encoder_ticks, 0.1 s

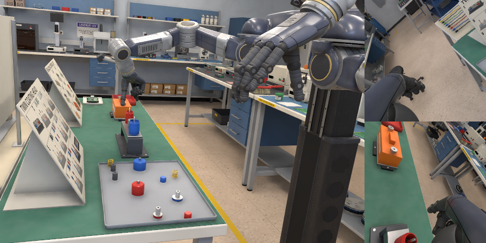R joints 50 98 -108 66 82 -106 141, 477 -462 1030, -1 -1 -100, -62 -78 1, 70, tips 15 -11 123, 16 105 124, 6 44 79, -10 41 66, -22 39 60. L joints 94 88 -46 112 94 -96 18, 361 380 1226, 0 0 -100, -100 0 0, 96, tips 15 12 123, 21 -106 124, 4 -106 125, -13 -107 122, -28 -104 102. Torso joints 645. Base. Camera 664 867 1314, -29 -92 -26, -96 28 8
2616,3160,817,2804,2978,837,3657,70,15,-11,123,16,105,124,6,44,79,-10,41,66,-22,39,60,3121,3054,1527,3327,3118,953,2253,96,15,12,123,21,-106,124,4,-106,125,-13,-107,122,-28,-104,102,645,0,0,2048

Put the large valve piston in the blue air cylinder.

2616,3160,817,2804,2978,837,3657,71,15,-12,123,16,105,124,7,43,75,-10,41,66,-21,39,59,3121,3054,1527,3327,3119,953,2253,96,15,12,123,21,-106,124,4,-106,125,-13,-107,122,-28,-104,102,645,0,0,2048
